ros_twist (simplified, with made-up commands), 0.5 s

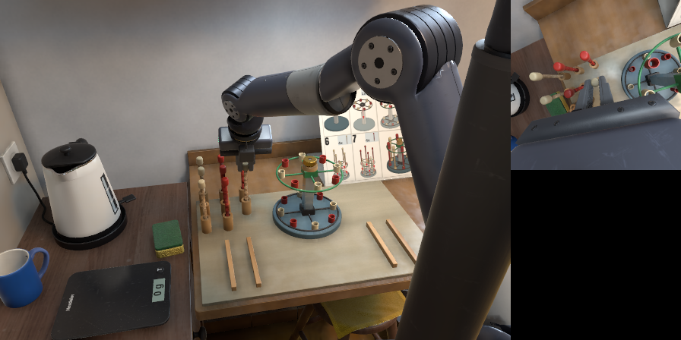R 501 402 150, 41 10 -91, 22 -98 0, 14. Base. Camera -265 261 623, 84 13 -53, 14 -99 -2

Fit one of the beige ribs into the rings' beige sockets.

twist: {linear: {x: 0.000, y: -0.001, z: 0.082}, angular: {x: 0.00, y: 0.00, z: 0.00}}
gripper: {position: 0.000}
cmd_vel: {linear: {x: 0.000, y: 0.000}, angular: {z: 0.000}}
